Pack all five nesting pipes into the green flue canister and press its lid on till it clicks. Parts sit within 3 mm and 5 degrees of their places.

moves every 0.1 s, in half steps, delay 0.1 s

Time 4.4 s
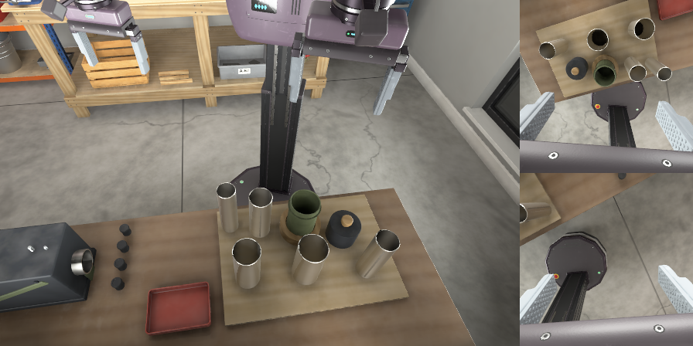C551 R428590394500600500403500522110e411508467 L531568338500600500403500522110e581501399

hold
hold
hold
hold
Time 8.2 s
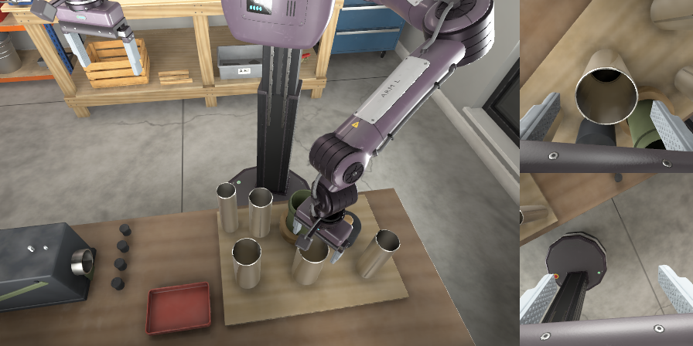C551 R426590393500600500403500522110e407508466 L539664328500600500427500568098e585555373

hold
hold
hold
L502514501
L500528500
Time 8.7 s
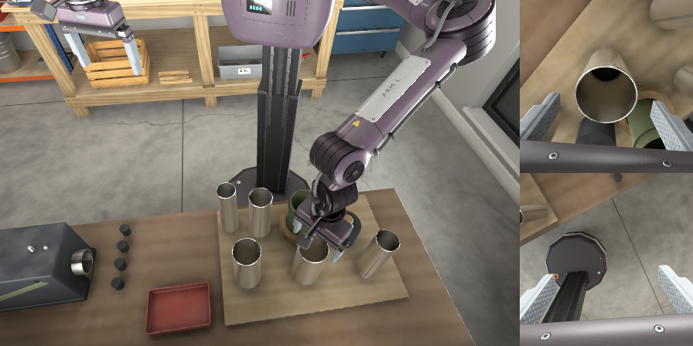C551 R426590393500600500403500522110e407508466 L539664328500600500427500568098e586555373

L499532502
L501530503e492532500
L501518503e497530501
Le496512501
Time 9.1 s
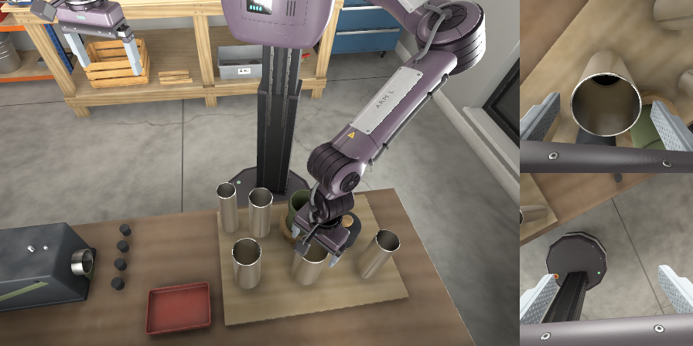C551 R426590393500600500403500522110e407508466 L539670328500600500427500568098e584560373

hold
L501498503500500500460
L501498503500500500460
L501498503500500500460
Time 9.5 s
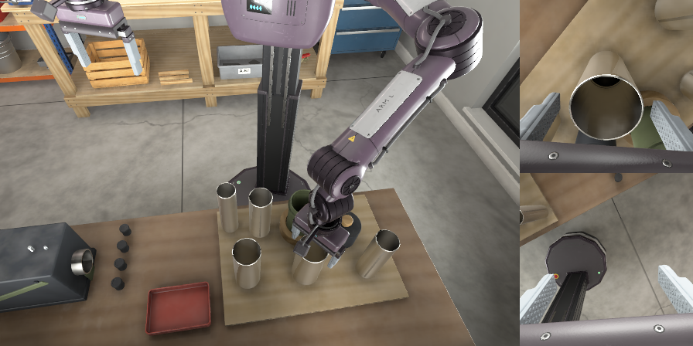C551 R427590393500600500403500522110e406508466 L539671328500600500427500568098e584561373

hold
L501498503499500502460
L501498503499500502460
L501498503500500500490
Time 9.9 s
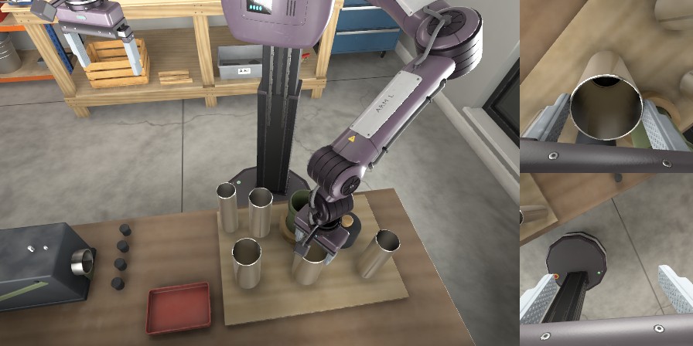C551 R426590393500600500403500522110e406508466 L539671328500600500427500568076e585561373

L501498503500500500490
L501498503500500500490
hold
hold
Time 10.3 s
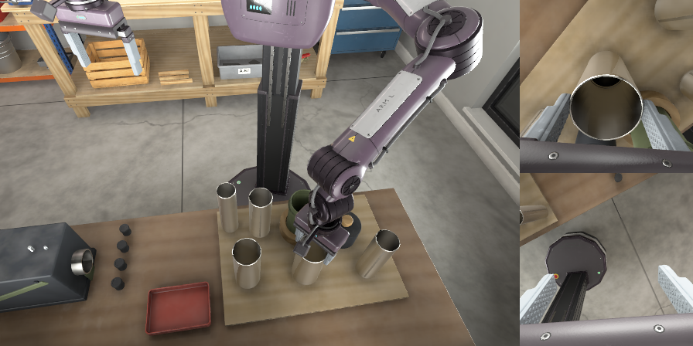C551 R426590393500600500403500522110e406508466 L539671328500600500427500568075e584561373

hold
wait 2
L501484503
L501468503
L501446503
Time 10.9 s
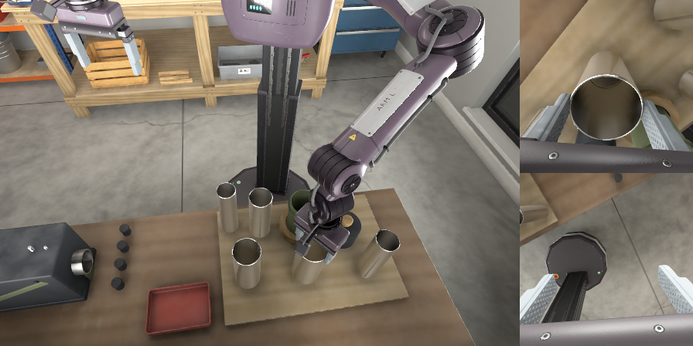C551 R426590393500600500403500522110e406508466 L539670328500600500427500568075e585561373

L503428503
L503410503
L502400507e517450507
L501400517e518448510
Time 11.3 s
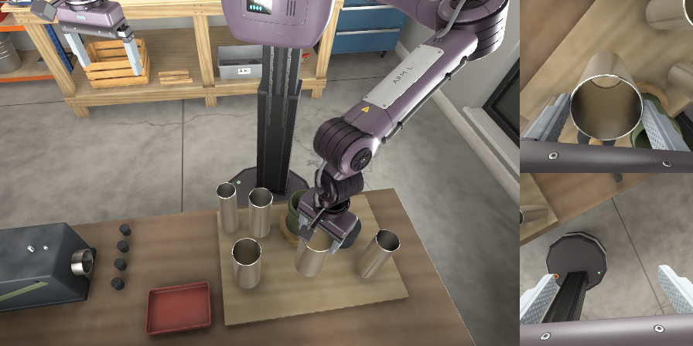C551 R427590393500600500403500522110e406508466 L539653328500600500427500568075e589553374

L501404532e521452513
L501420552500500500500e530460518
L498434573e533462521
L499456590e531466520
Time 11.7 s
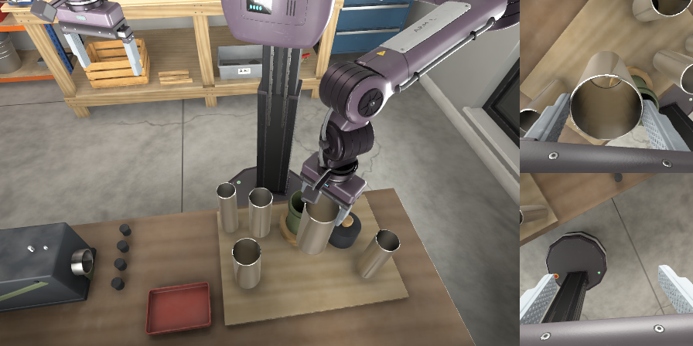C551 R426590393500600500403500522110e406508466 L539634337500600500427500568075e596542377

L502476597e528474519
L501492590e523488513
L501500578e519502508
L499504558e510504503
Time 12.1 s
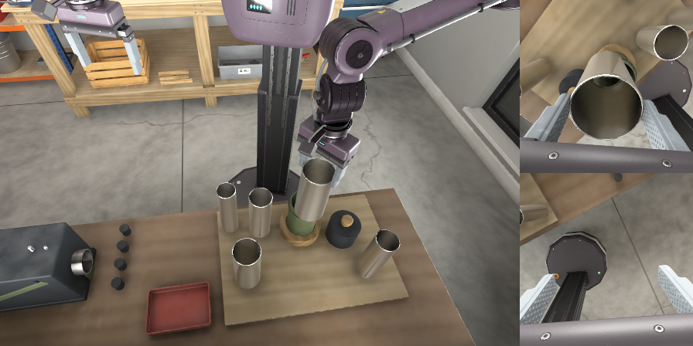C551 R427590394500600500402500522110e406508466 L538629356500600499427500568075e603536382

L501508538e502504501
L500504519
hold
hold
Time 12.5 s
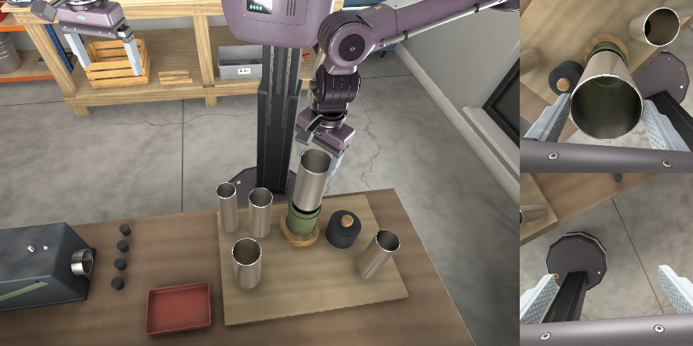C551 R426590393500600500403500522110e407508466 L538631363500600500427500568075e605537383

hold
L501506504
L499514504
L499516504
L499520502
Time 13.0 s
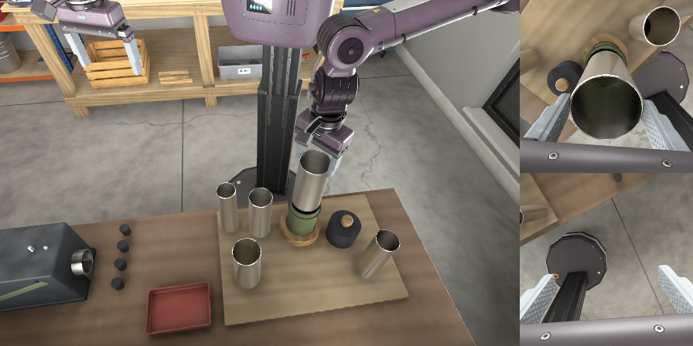C551 R427590393500600500403500522110e407508466 L538632363500600500427500568075e605538382

L501536503
L501552503
L501566503
L501578503e482536484
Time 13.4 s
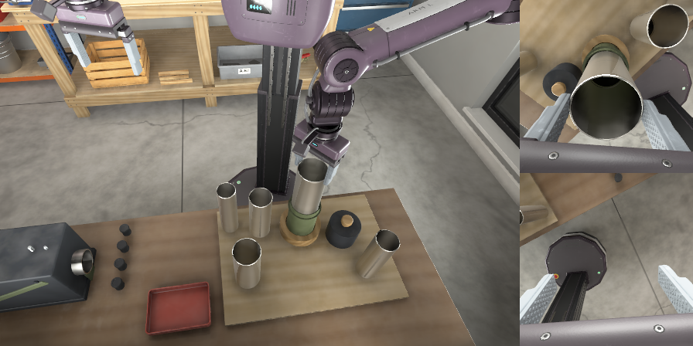C551 R426590393500600500403500522110e407508466 L538639363500600500427500568075e603542381

L501582503e476534484
L501580503
L501574503
L501564503
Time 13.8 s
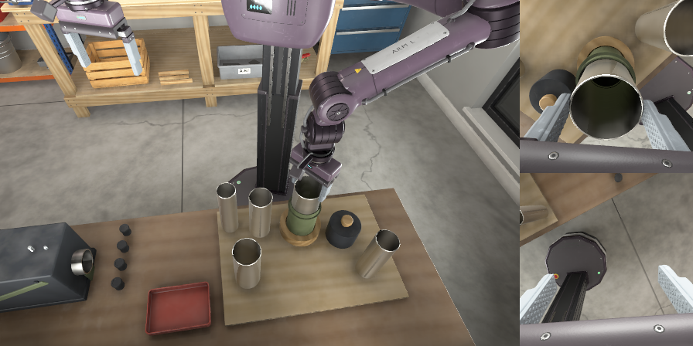C551 R427590393500600500403500522110e406508466 L538657363500600500427500568075e599550377

L501544503
L501526503
L499510502
hold
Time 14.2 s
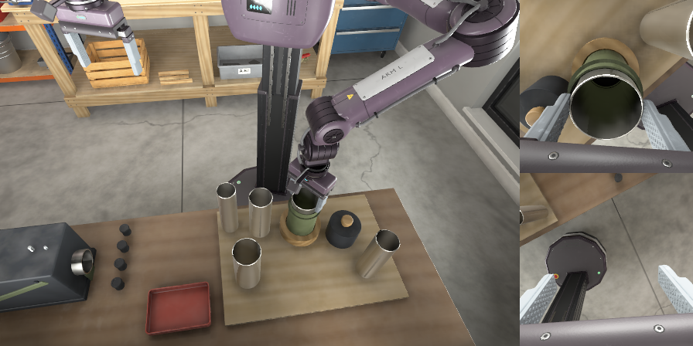C551 R426590393500600500403500522110e406508466 L538670363500600500427500568075e597557376

hold
hold
L501500503500500500514
L501500503500500500513
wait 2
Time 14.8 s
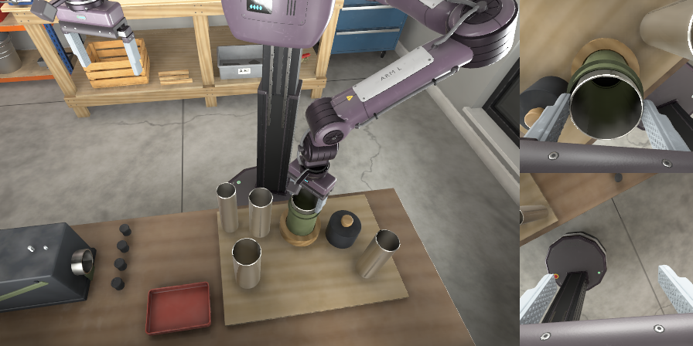C551 R427590393500600500403500522110e406508466 L537670363500600500427500568075e597557376

hold
hold
hold
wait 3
L501484503
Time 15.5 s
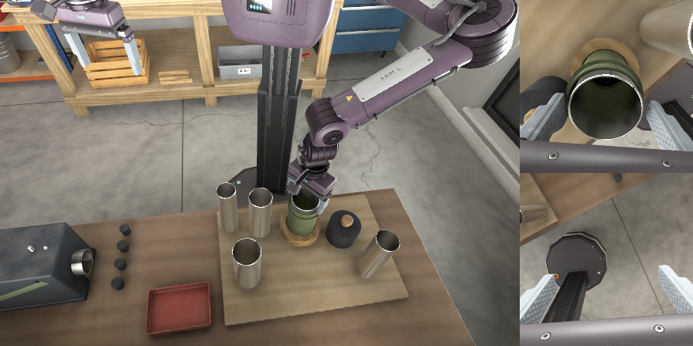C551 R426590393500600500403500522110e406508466 L537670363500600500427500568088e597557376

L501464503500500500504
L502440501
L500422500
L482424484
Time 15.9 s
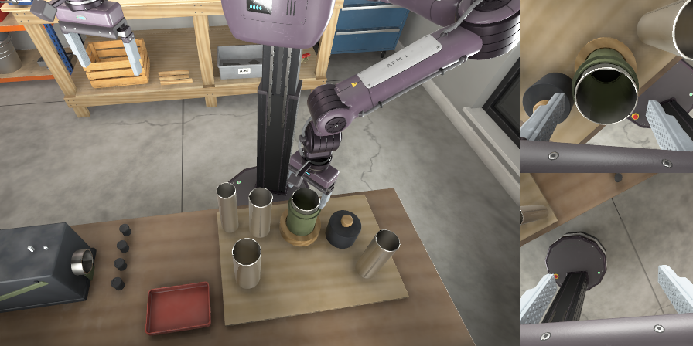C551 R426590393500600500403500522110e406508466 L537663363500600500427500568088e599554377

L464440466
L444466449
L432488437
L426498433
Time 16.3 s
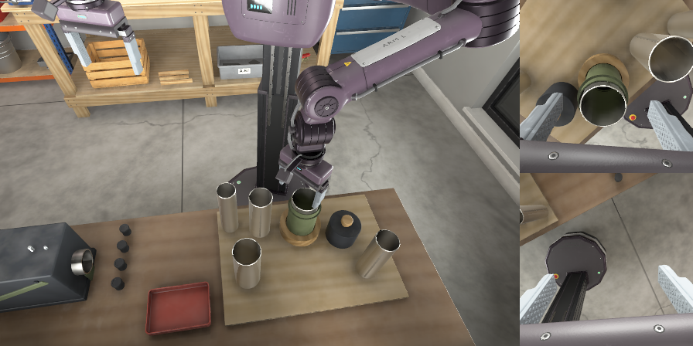C551 R427590394500600500403500522110e407508466 L528650354500600500427500568092e594548376

L428498434e408504486
R503498505 L430498436e406506492
L432496435e400512498
L432500437
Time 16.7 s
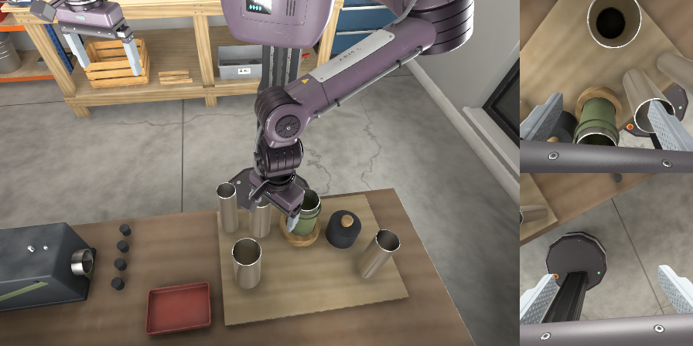C551 R426590393500600500403500522110e406508466 L512650338500600501427499568092e574550372

L433506438
L450530451
L470550470
L490552486
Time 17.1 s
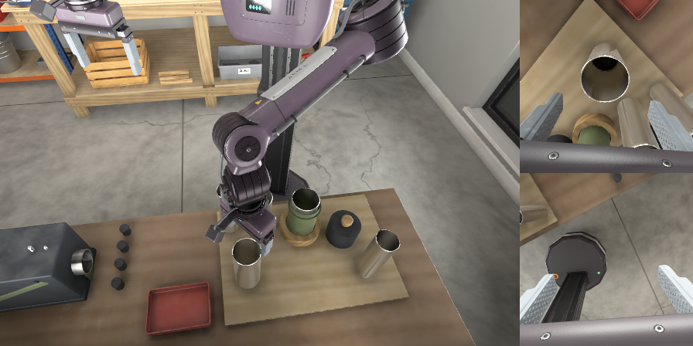C551 R426590393500600500403500522110e406508466 L499655326500600501427499568092e552556374

L503538499
L507520504
hold
hold
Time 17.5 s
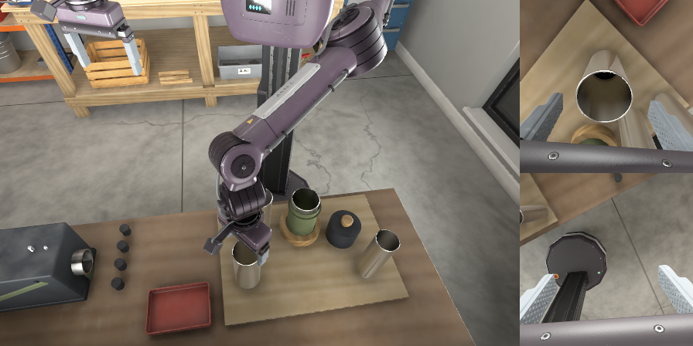C551 R427590393500600500403500522110e407508466 L498662325500600500427499568092e546563376

hold
hold
hold
hold
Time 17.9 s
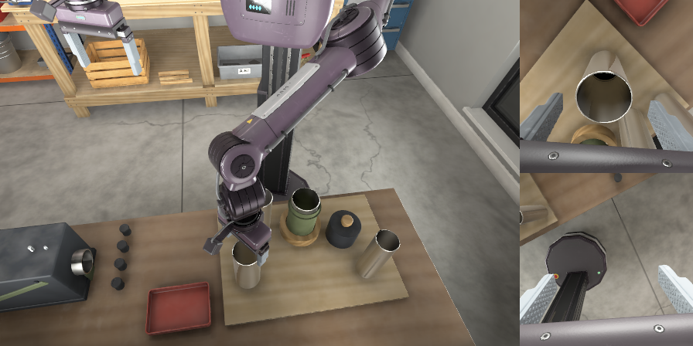C551 R426590393500600500402500522110e406508466 L498662325500600500427500568092e546563376

L507498504
hold
hold
hold
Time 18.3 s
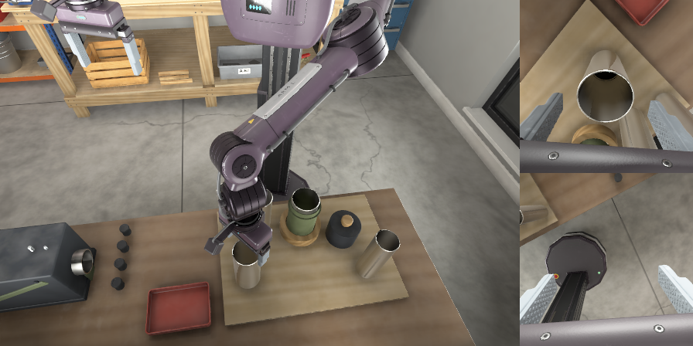C551 R426590393500600500403500522110e406508466 L498662325500600500427500568092e546563376

L505510504
L508524502
L507528504
L505524504
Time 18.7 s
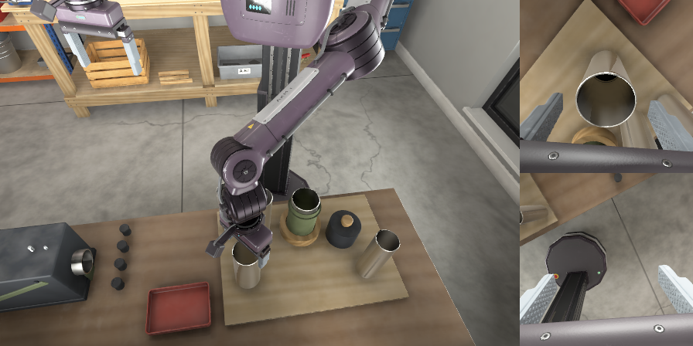C551 R426590394500600500403500522110e406508466 L499665325500600500427500568092e546565377

L505514504
hold
hold
L503498503500500500460
L503498503500500500460
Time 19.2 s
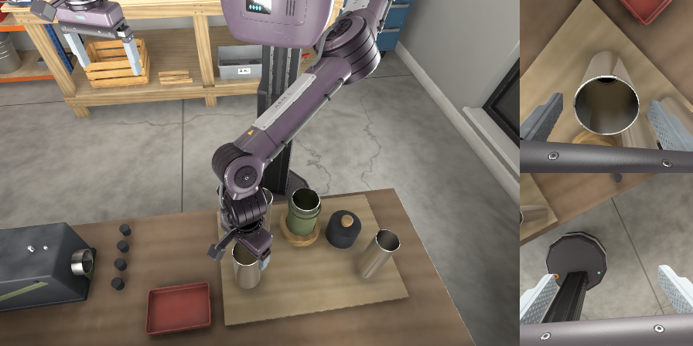C551 R426590393500600500403500522110e406508466 L499668325500600500427500568092e545568377

L503498505500500500460
hold
L505498504
L505498504499500502460
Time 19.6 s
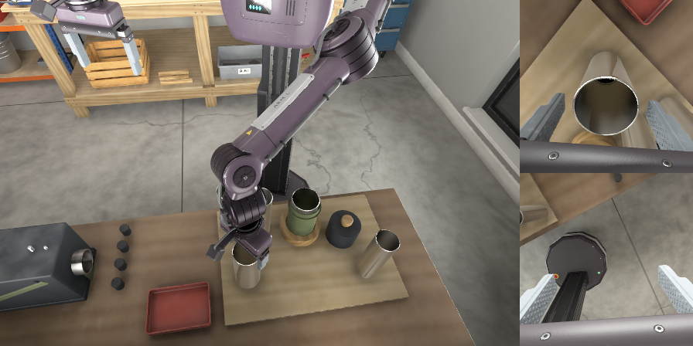C551 R426590393500600500403500522110e406508466 L498668325500600500427500568081e544568377

L505498504499500502460
L505498504498500499490
L505498504498500499490
L503498505500500500490
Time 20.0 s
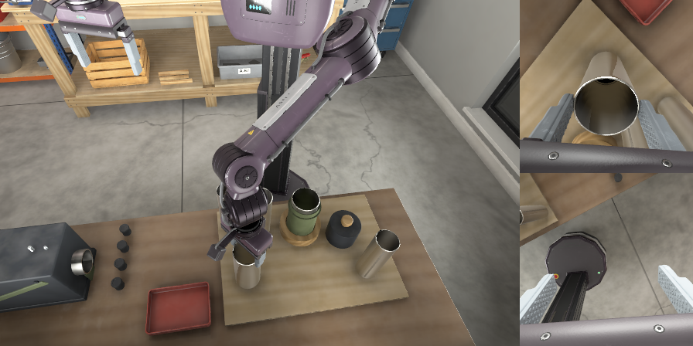C551 R426590393500600500403500522110e406508466 L499668325500600500427500568070e545568377

L503498503
hold
hold
hold
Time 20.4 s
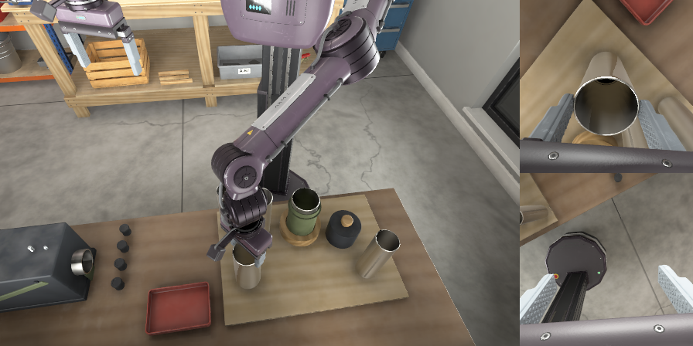C551 R426590393500600500403500522110e406508466 L499668325500600500427500568070e544568377

hold
L505482506
L505462506
L505436504
L507416504e514444490
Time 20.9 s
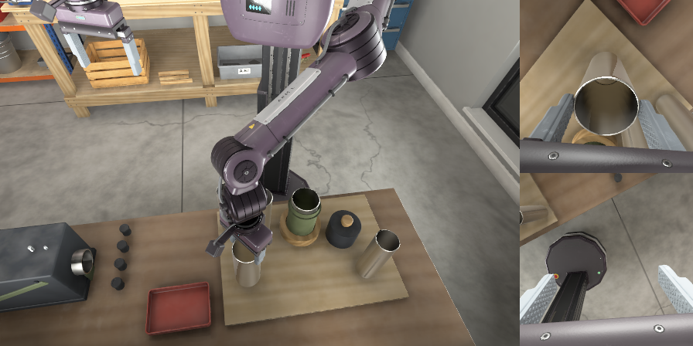C551 R426590393500600500403500522110e406508466 L499665325500600500427500568070e546565376

L507400504
L510394509
L525396522
L541406538
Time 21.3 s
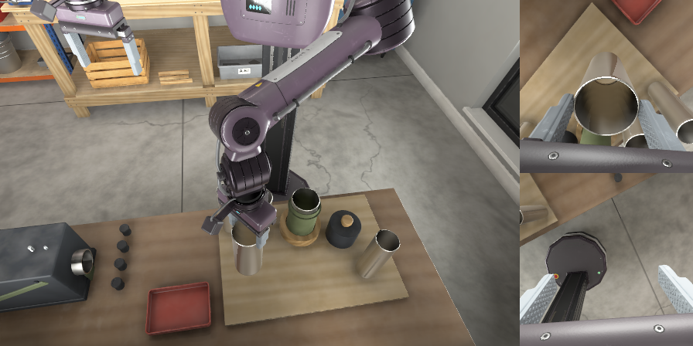C551 R426590393500600500403500522110e406508466 L500641326500600500427500568070e552551374

L557424551e582436500
L570442565e587436508
L578460574e595456512
L581472577e593466518
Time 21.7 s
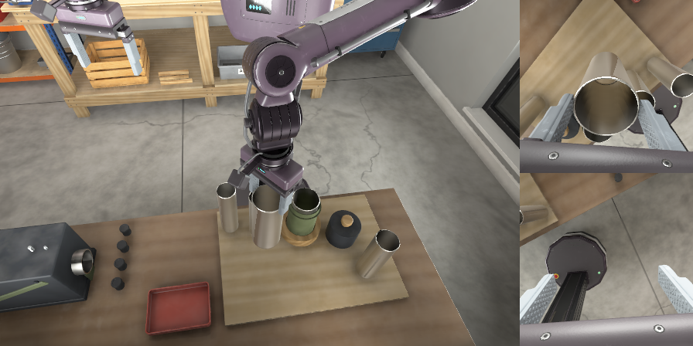C551 R426590393500600500403500522110e406508466 L510627336500600499427500568070e572537375

L581482575e587468525
L581488575e586480527
L576496572e580496525
L566500564e570504524
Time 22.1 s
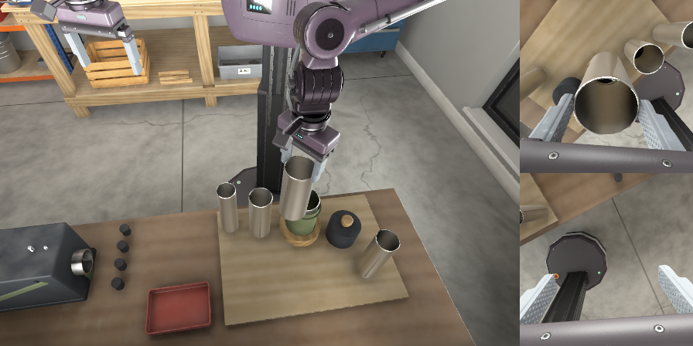C551 R426590394500600500402500522110e406508466 L529623354499600499427500568070e593530380

L548504548e547504519
L530508530
L514506515
L505500506
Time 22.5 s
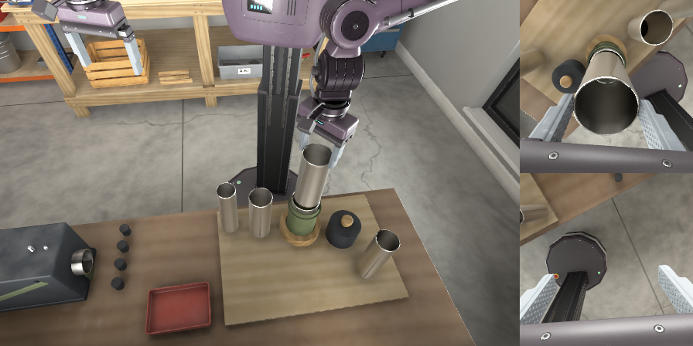C551 R427590394500600500403500522110e406508466 L538624363500600500427500568070e605531385

hold
hold
hold
hold
hold
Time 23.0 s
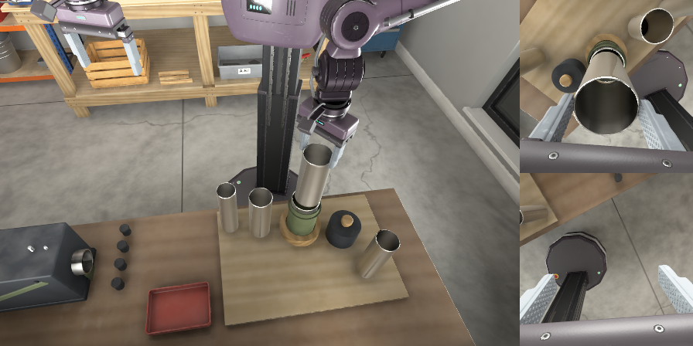C551 R426590393500600500403500522110e406508466 L538624363500600500427500568070e605531385

L499498502
hold
L499498502
hold
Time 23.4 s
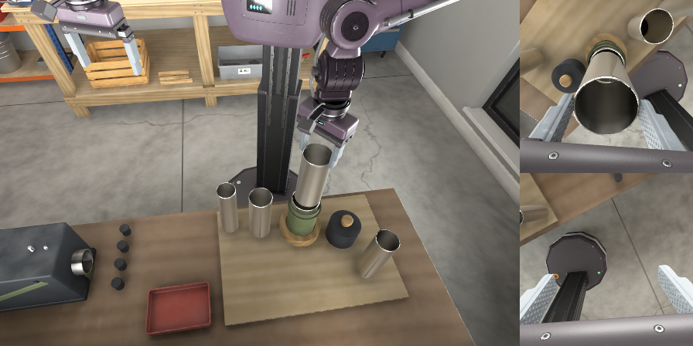C551 R426590393500600500403500522110e406508466 L538624363500600500427500568070e605531385

hold
L499504502
L497512501
L497520501
L499524502
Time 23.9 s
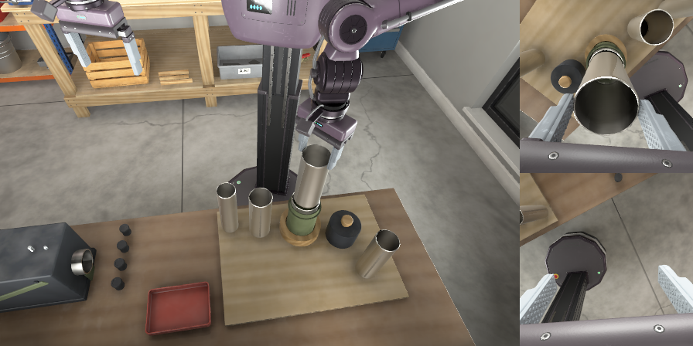C551 R427590393500600500403500522110e406508466 L538626363500600500427500568070e604532385

L501540503
L501560503
L501576503e485534481
L501582503e477534480
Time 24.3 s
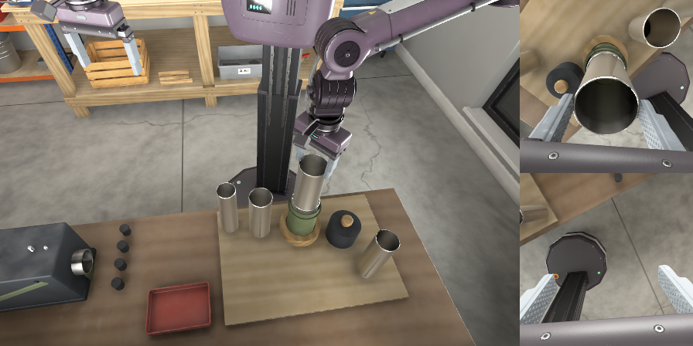C551 R426590393500600500403500522110e406508466 L537633363500600500427500568070e603536382

L502586501e477540480
L501586503
L501580503e490560484
L503570503e491558489
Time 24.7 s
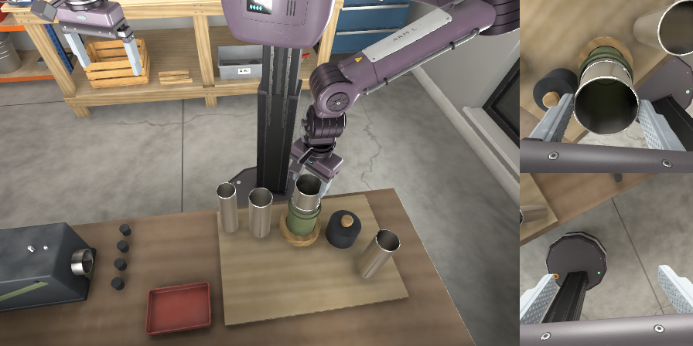C551 R426590393500600500403500522110e407508466 L537655363500600500427500568070e598545378

L503550503e492540493
L501528503e493520496
L499510502
hold
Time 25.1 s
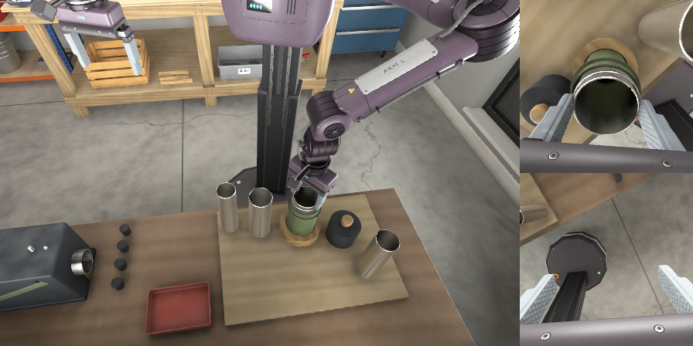C551 R427590393500600500403500522110e406507466 L537666363500600500427500568070e597554376

hold
hold
L502502501500500500514
L501502503500500500513
hold
